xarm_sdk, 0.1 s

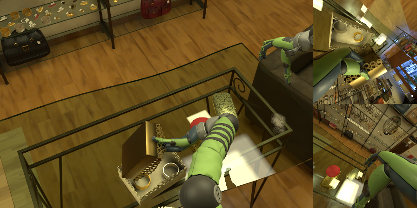R 656 -276 419, 0 0 -100, 100 0 0, 118, tips 15 -28 141, 23 110 144, 6 110 144. L 670 182 271, 40 89 24, -10 -22 97, 0, tips 15 -35 146, 23 -50 144, 6 -50 144. Camera 48 488 1317, 57 -28 -78, -45 -89 -1
right.set_servo_cartesian([656.4, -276.2, 418.9, -179.9, 0.0, 90.0])
right.set_gripper_position(850)
right.move_thumb(15.1, -27.7, 140.8)
right.move_index(23.2, 110.2, 143.8)
right.move_middle(6.2, 110.4, 143.8)
left.set_servo_cartesian([669.9, 182.4, 270.6, 76.3, 0.0, 155.9])
left.set_gripper_position(0)
left.move_thumb(15.5, -34.9, 146.4)
left.move_index(23.0, -49.6, 144.2)
left.move_middle(6.3, -49.6, 143.6)

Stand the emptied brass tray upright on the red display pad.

right.set_servo_cartesian([656.3, -276.4, 419.0, -179.9, 0.0, 90.0])
left.set_servo_cartesian([669.8, 182.5, 271.4, 75.9, 0.0, 155.9])
left.set_gripper_position(2)
left.move_thumb(15.6, -49.9, 144.4)
left.move_index(20.7, -38.7, 139.3)
left.move_middle(5.7, -40.8, 138.8)
